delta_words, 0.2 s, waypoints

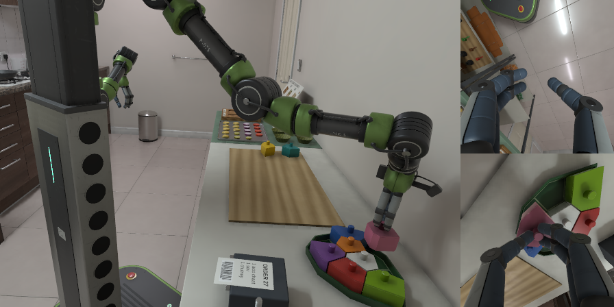R 394 391 641, -9 99 -5, -60 -9 -79, 5, tips 0 -13 145, 12 10 146, -12 9 146. L -507 341 1513, 9 99 -4, -88 10 46, 31, tips 0 25 146, 12 -24 146, -12 -24 146. Base. Camera 1353, 2 35 94, 100 -6 0

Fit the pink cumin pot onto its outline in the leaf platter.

R left 1 down 7 away 1 tipnear 1 ccw 1 close 5t500508497i500494498m500493497 L right 0 tipaway 0 close 1t500501500i500500500m500500500
